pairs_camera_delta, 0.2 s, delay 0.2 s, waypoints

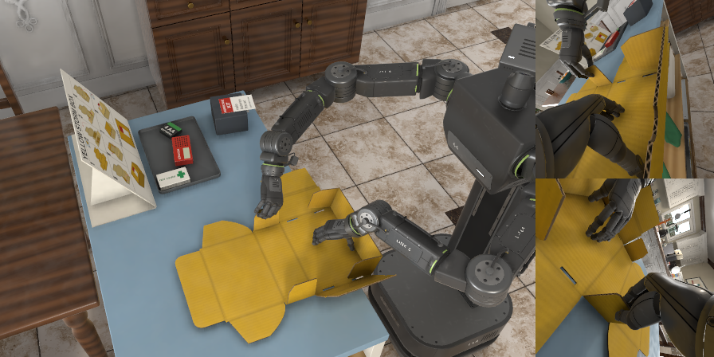R -5 99 1479, -38 72 58, 29 69 -67, 0, tips 12 33 104, 17 43 104, 2 44 105, -11 44 102, -23 41 92. L 187 178 1466, 3 68 73, 92 27 -29, 81, tips 13 11 103, 18 -89 104, 3 -89 105, -10 -90 102, -24 -88 86. Base. Camera 2046, -1 -67 -74

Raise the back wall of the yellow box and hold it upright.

R: position x=+40 y=-18 z=+2 rotation rx=+0.1 ry=+0.8 rz=+0.3 thumb thumb_x=+5 thumb_y=+31 thumb_z=-17 index index_x=-1 index_y=-13 index_z=-6 middle middle_x=+2 middle_y=-11 middle_z=-6 ring ring_x=+1 ring_y=-6 ring_z=-3 little little_x=-1 little_y=+1 little_z=+0 | L: position x=+2 y=+7 z=+8 rotation rx=-0.7 ry=+2.0 rz=-1.5 thumb thumb_x=+0 thumb_y=+0 thumb_z=+0 index index_x=+0 index_y=+1 index_z=+0 middle middle_x=+1 middle_y=-4 middle_z=+1 ring ring_x=+0 ring_y=+0 ring_z=+0 little little_x=+0 little_y=+1 little_z=+1 | base forward=+0 left=+1 turn_left=+0.0
